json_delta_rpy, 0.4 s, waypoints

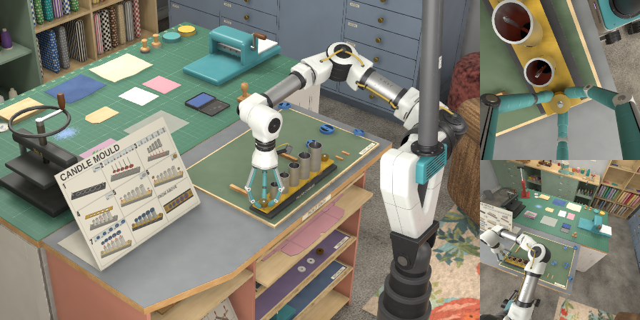R 439 169 908, -1 0 -100, -61 79 0, 22, tips 0 -17 198, 17 4 199, -13 12 199. Base. Camera -684 1620 2275, 54 -64 -55, -76 -65 1

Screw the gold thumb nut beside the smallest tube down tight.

{"arm": {"position": {"x": 0.4, "y": 1.3, "z": 8.3}, "rotation": {"roll": 0.1, "pitch": 0.0, "yaw": 0.0}, "grip": 0.15, "thumb": {"thumb_x": 0.0, "thumb_y": -1.5, "thumb_z": 0.3}, "index": {"index_x": 2.2, "index_y": 1.6, "index_z": 0.3}, "middle": {"middle_x": -1.6, "middle_y": 0.8, "middle_z": 0.2}}}
